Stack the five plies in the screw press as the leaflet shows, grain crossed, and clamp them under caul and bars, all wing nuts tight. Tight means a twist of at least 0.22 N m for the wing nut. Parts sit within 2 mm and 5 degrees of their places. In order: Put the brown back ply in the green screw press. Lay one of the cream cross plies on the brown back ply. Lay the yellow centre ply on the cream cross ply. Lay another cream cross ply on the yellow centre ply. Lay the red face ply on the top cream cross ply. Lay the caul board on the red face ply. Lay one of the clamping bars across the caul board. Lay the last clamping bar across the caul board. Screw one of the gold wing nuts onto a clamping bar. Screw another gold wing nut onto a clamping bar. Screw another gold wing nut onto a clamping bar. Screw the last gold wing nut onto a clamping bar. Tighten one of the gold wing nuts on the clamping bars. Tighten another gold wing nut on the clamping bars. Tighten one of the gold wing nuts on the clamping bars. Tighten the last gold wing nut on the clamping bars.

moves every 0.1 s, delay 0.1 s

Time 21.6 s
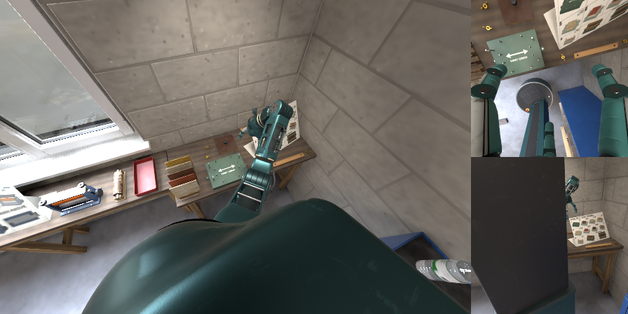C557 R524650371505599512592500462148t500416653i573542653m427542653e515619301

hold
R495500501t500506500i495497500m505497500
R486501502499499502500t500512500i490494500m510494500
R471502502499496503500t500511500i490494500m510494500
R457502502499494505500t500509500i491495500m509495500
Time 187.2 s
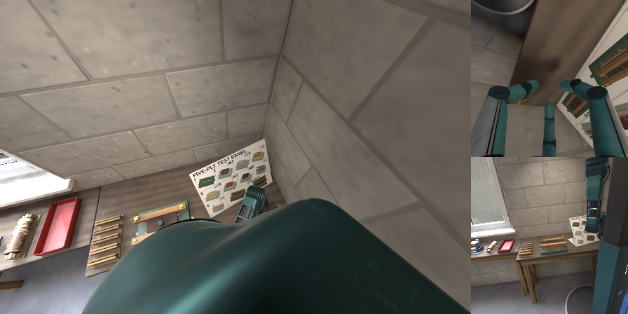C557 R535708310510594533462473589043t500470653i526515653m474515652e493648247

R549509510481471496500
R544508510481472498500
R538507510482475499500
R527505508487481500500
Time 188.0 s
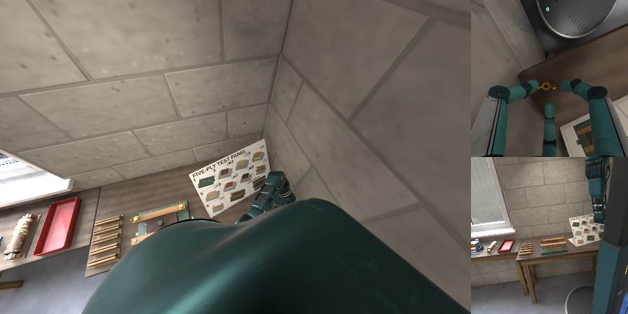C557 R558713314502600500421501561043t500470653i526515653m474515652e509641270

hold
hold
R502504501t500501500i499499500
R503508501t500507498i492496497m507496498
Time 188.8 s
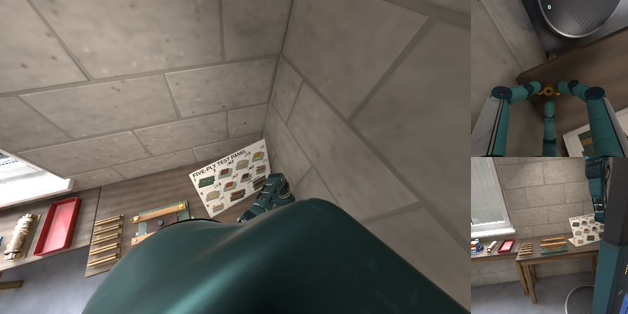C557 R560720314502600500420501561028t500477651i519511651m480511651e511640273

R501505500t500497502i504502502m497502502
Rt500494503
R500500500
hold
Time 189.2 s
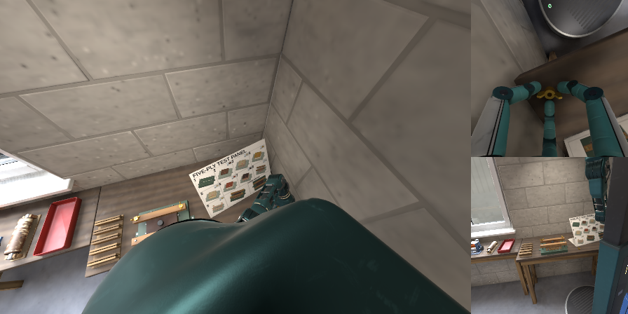C557 R560722314502600500421501561035t500474653i522513652m478513652e512639274

Rt500503500i498499500m502499500
Rt500509500i493496500m507496500
Rt500513500i490494500m510494500
R500500500t500504499i497498499m503498499
Rt500508496i490494495m510494495
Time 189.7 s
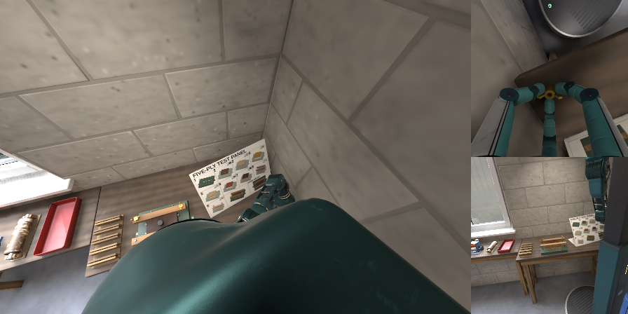C557 R560722314502600500421501561018t500484652i515509652m484509652e512639274

Rt500516491i480489487m521488487
Rt500524487i471483480m530483479
Rt500522487i472484480m530483478
hold
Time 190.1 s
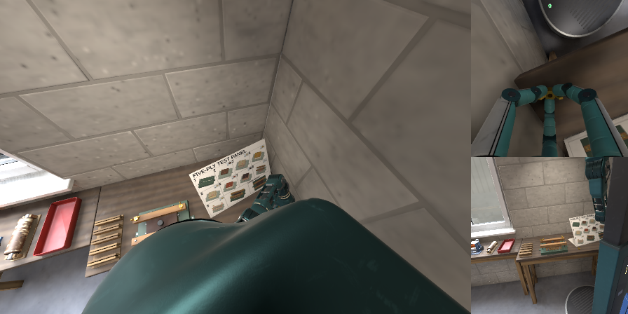C557 R560722314502600500421501561012t500488650i513507651m487508651e512639274

R500498500t500520488i472484479
R499495500
R496489499500499500500m529484479
R492483498500496500500
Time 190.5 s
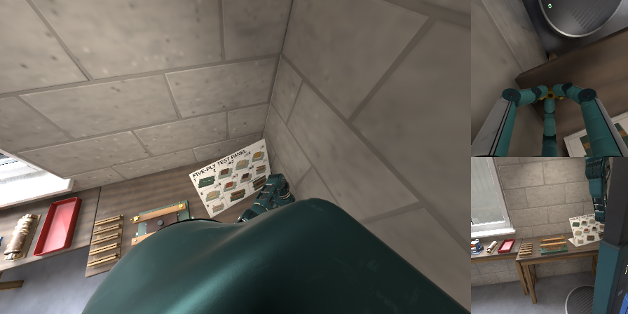C557 R560719314502600500420501560012t500488650i513507651m487508651e510640272

R481481496500489501500
R468482494500481502500
R457485492500473502500
R449487490500468502500
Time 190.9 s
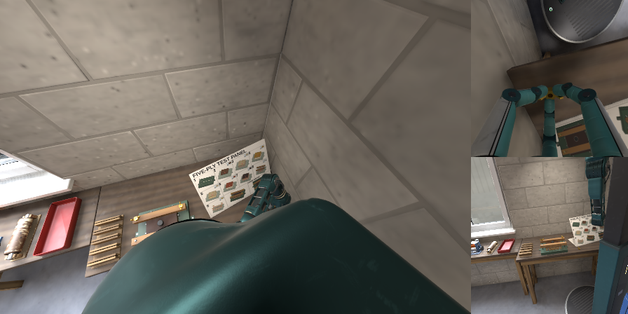C557 R547711312500600501407500537012t500488650i513507651m487508651e500646260

R446489489499466503500
R447490489498465503500
R447490490498465502500
R447490490498465502500
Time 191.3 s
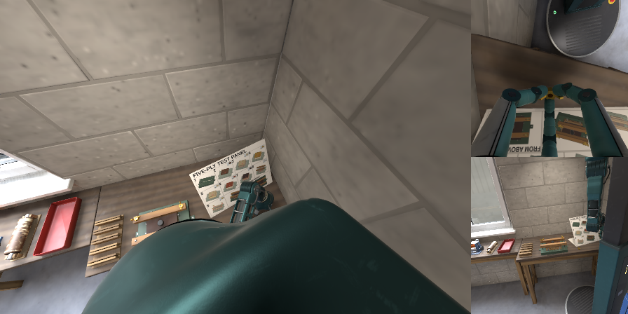C557 R524706308498600498401498486012t500488650i513507651m487508651e491648243

R447491489497465502500
R448491489497465502500
R447491488497465502500
R447492488498465502500
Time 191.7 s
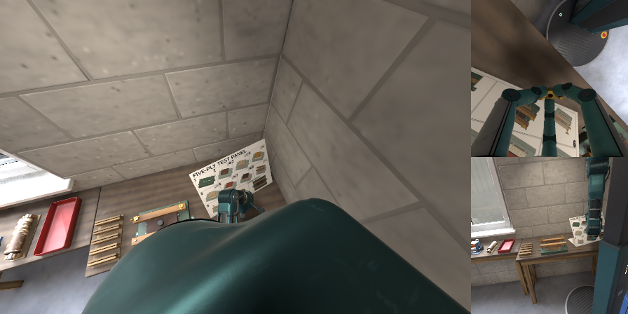C557 R498702302500600492425494434012t500488650i513507651m487508651e491648231

R448492488498465502500i471484479m529485479
R448492488498465502500i471484479m529485479
R448492487499465503500i471485479m529485479
R449492486500465503500i471485479m529485479
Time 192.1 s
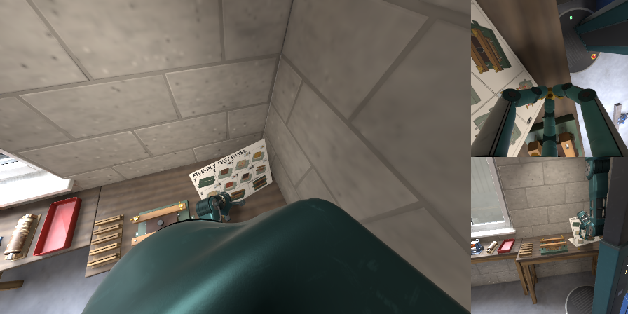C557 R479698297503600490463492408012t500488650i513507651m487508651e497647226

R449492486500466503500i471485479m529485479
R449493486500466503500i471485479m529485479
R449493486501465504500i471485479m529485479
R449493485502465504500i471485479m529485479
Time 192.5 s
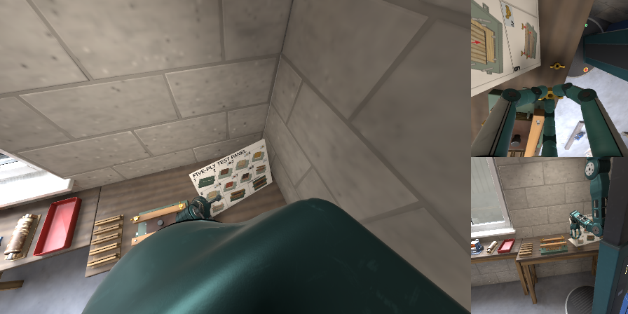C557 R457695291504600493514493401012t500488650i513507651m487508651e501647230

R451493485503467504500i471485479m530485479
R456494485503470504500i471485479m530485479
R467495489503478504500i471485479m530485479
R478497493502486503500i471485479m530485479
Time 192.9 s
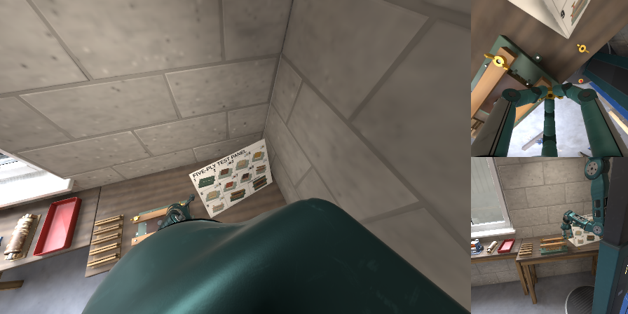C557 R439692285502600500554499416012t500488650i513507651m487508651e501647234

R489499496500493502500i471485478m530485478
R496500499i471485478m530485478
Ri471485478m530486478
Ri471485478m530486478
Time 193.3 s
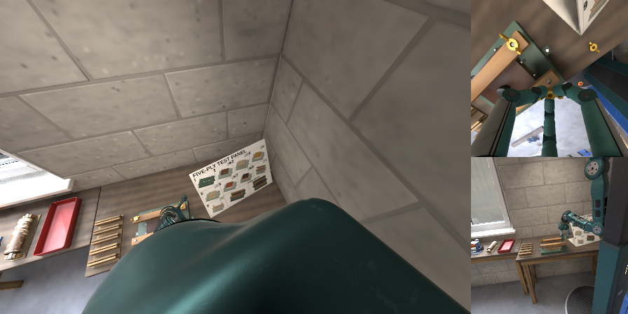C557 R436692284500600500559500419012t500488650i513507651m487508651e501648235

Ri470485478m530486478
Ri470485478m530486478
Ri470485478m530486478
Ri470485478m530486478
Ri470485478m530486478
R500502500i470485478m530486478
R500505501i470485478m530486478
R500509501t500519489i470485478m530486478
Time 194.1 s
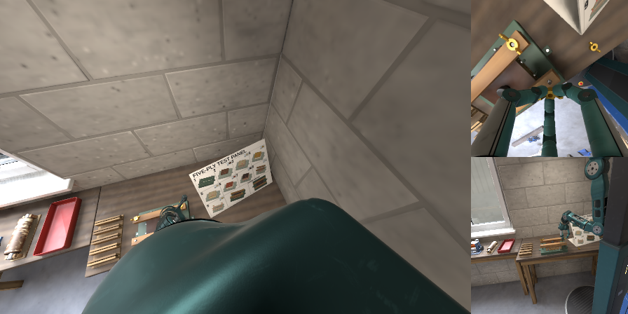C557 R436693285500600500559500419012t500488650i513507651m487508651e501648235

R500511501i470486478m530486478
R501511501i470486478m530486478
R500510501i470486478m530486478
R500508501i470486478m531486478
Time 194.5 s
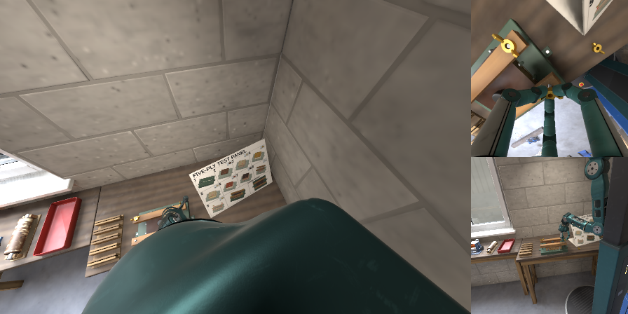C557 R436698285500600500559500419012t500488650i513507651m487508651e501647234

R500505501i470486478m531486478
R500504500500501500500i470486478m531486478
R500504500500504500500i470486478m531486478
R500503500500512500500i470486478m531486478
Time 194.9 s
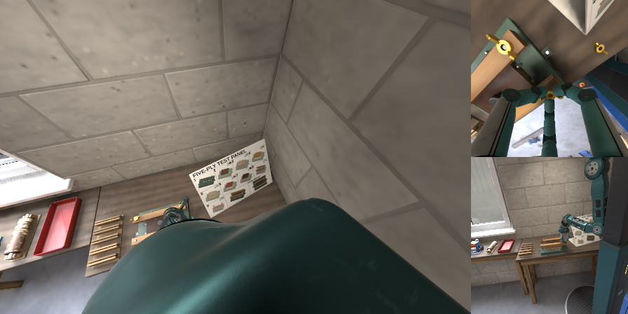C557 R436700285500600500557500418012t500488650i513507651m487508651e501647234

R501502500500521500500i470486478m531486478
R501501500500531500500i470486478m531487478
R501501500500538500500i470486478m531487478
R501501500500539500500i470486478m531487478
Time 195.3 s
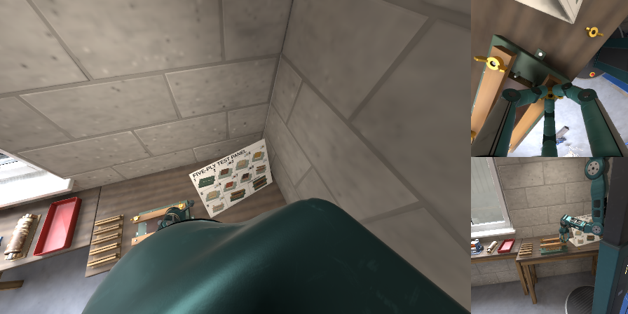C557 R436700285499600500517500401011t500488650i513507651m487508651e498648237

R501501500500536499500i470486478m531487478
R501501500500527499500i470486479m531487478
R501500500500517499500i470486479m531487478
R501500500500508499500i470486478m531487478
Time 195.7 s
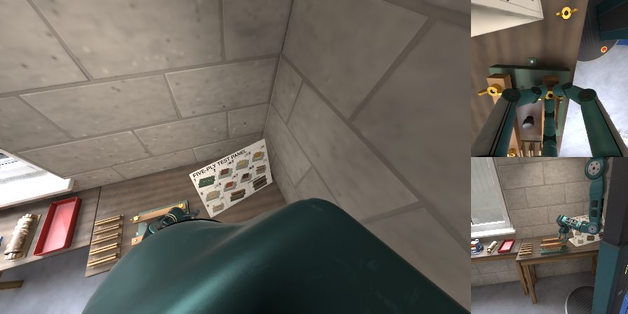C557 R437700285500600501476500403011t500488650i513507651m487508651e492648241

Ri470486478m531487478
R501501500500500500500i470486478m531487478
Ri470486478m531487478
Ri470486478m531487477
R501500500t500514493i476489485m524489485
R503498500t500505498i491496496m509496496
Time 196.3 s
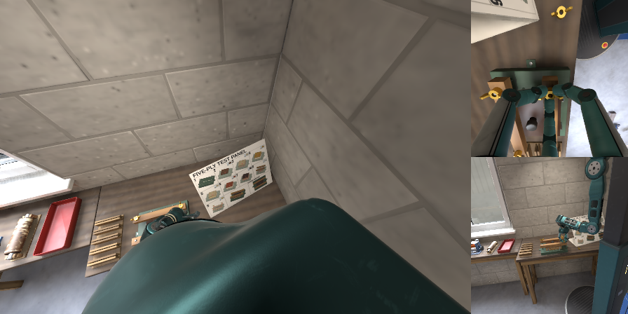C557 R437700285500600501474501404012t500487651i513507651m486508651e492648241

R504496500499500500500t500499500i501500500m499500500
R507494500
R508493501t500498499i502501499m500500499
R507496506t500497500i503501500m502499498
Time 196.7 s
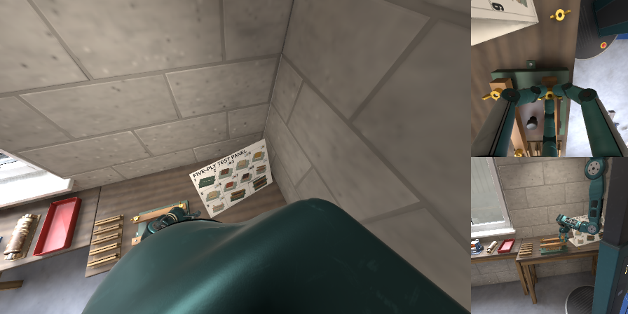C557 R438698285499600500473500404018t500486651i513508651m480511654e493648240

R506499511t500493501i506503501m500500498
R507500514t500487501i511506501m495503498
R509502513t500488501i510506501m493504499
R512501509t500491501i507504501m495503499
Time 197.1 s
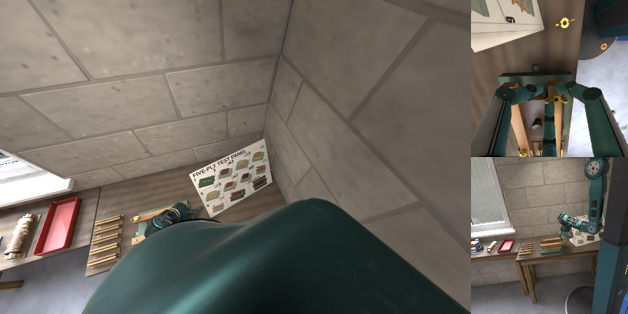C557 R441698290500600500473500404039t500474652i522513652m473516652e493648240

R515500504m498501499
R515500497
R514500492i501501500m504498499
R510500488m506497499
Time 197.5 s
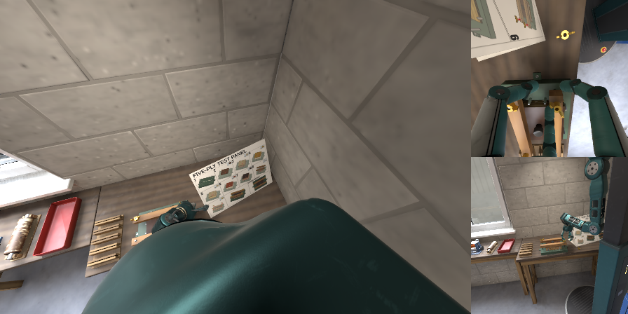C557 R446698290499600501473500404048t500470652i525515652m468519652e497648237

R506501482m507496499
R500500481m505497499
R497500483m504498500
R492501487
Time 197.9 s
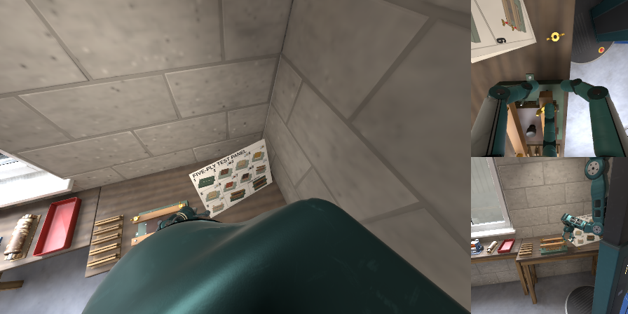C557 R447698284500600501473500404041t500470652i526515652m477513650e500648236

R487502490m499501502
R483501496m496502502
R482501502m493504503
R485501508m492504503
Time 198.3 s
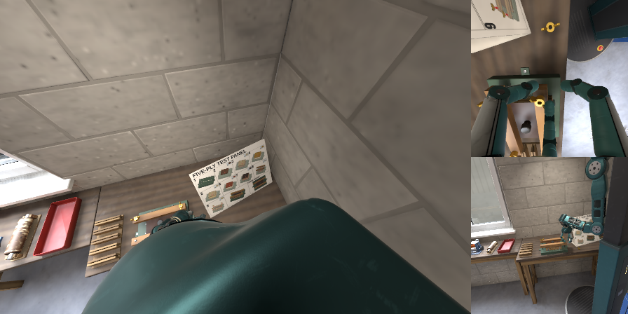C557 R442698282500600500473500404039t500470652i526515652m479512651e497648239

R489500512m492505503
R494500515m493504502
R499500515
R504500514
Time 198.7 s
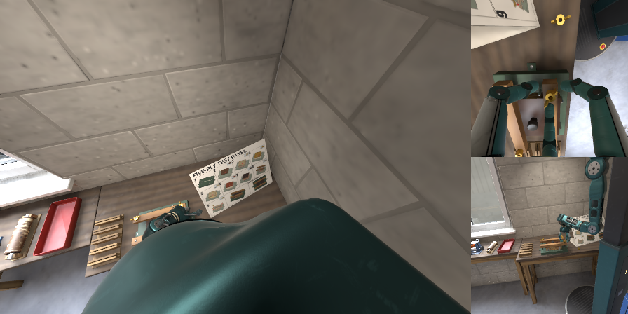C557 R439698288500600500474500403046t500470652i526515652m470517654e493648240

R508500513
R513500508m502499499
R515500503m504498498
R515500497m506497498
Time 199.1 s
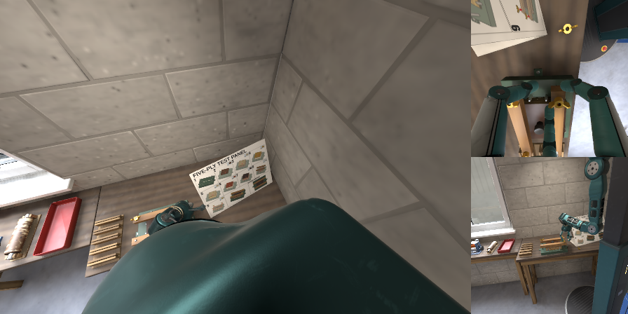C557 R444698291500600500474500404049t500470652i526515652m467519654e495648239

R514500492m507496498
R511500488m508496498
R507501483m508495498
R501501481
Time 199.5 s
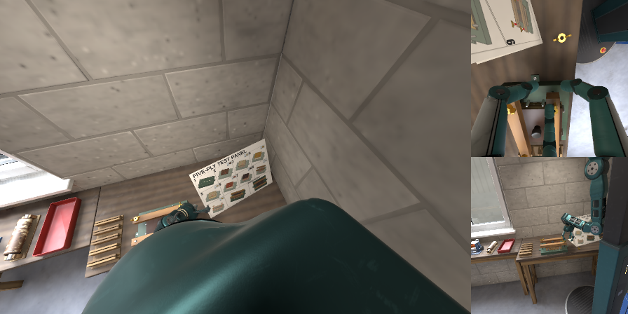C557 R448698287499600500473500404044t500470652i526515652m473516652e499648235

R497501482
R493501486
R488502491m498501501
R484501497m496503502
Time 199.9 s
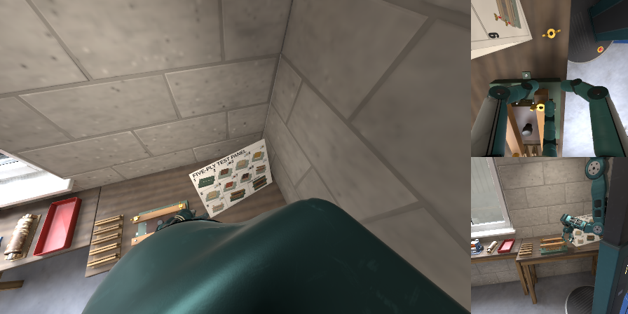C557 R445698282500600500473500404038t500470652i526515652m480511650e499648237

R485501501m493504502
R490501502m492505503
Rm491505503
Rm492505503
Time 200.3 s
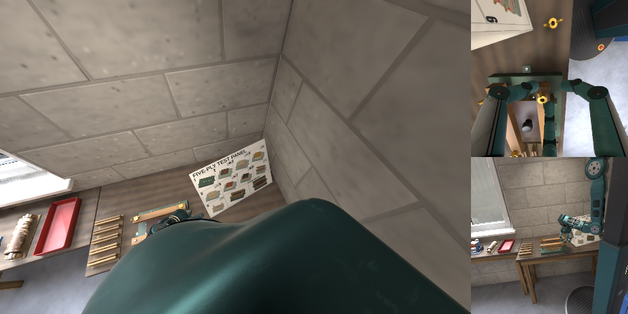C557 R441698283500600500474500404042t500470652i526515652m476514652e497648239

R499500500
Rm495503501
R498500501
R495500505
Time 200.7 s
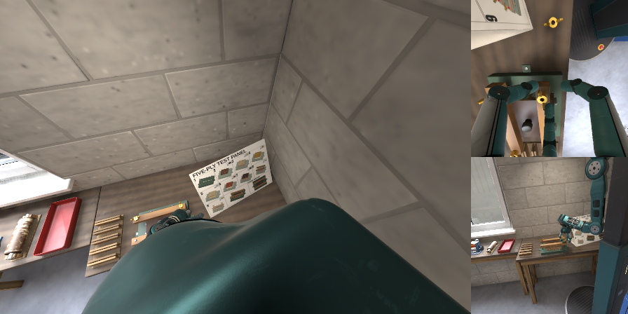C557 R441698283500600500474500403045t500470652i526515652m471517653e496648239

R493500510m498501500
R495500513m499501500
R499501514
R503500514m501500500
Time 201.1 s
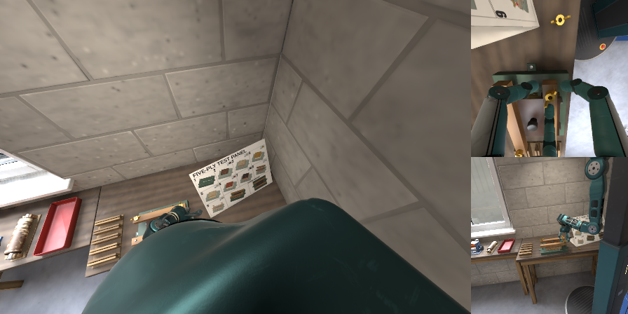C557 R439698287500600500474500403046t500470652i526515652m470517653e493648240

R508500513m502499500
R512500509m503498499
R515500504m504497499
R516500498m506497498
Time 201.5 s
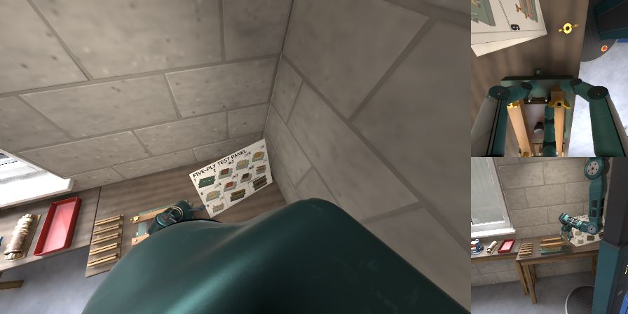C557 R444698291500600500474500404047t500470652i526515652m469518654e495648239

R514500493m507496498
R510500488m508496498
R507501483m508496498
R502500482
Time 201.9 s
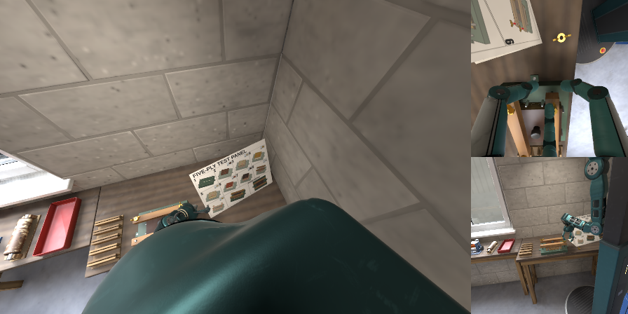C557 R448698287499600500473500404043t500470652i526515652m474515652e499648235

R498501483
R492501486
R487502490m498501501
R484501496m495503502
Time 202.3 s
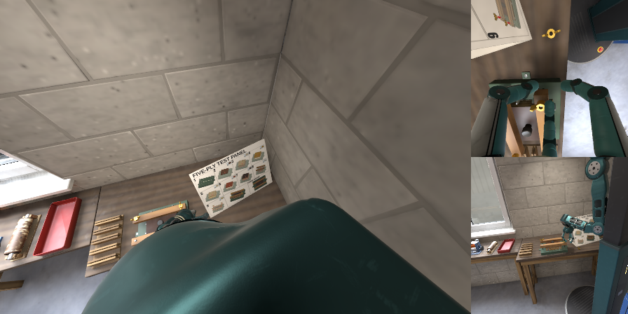C557 R445698282500600500473500404038t500470652i526515652m481511650e499648237

R484501501m493504503
R485501507m492505503
R488501511m491505503
R494500514m492505502
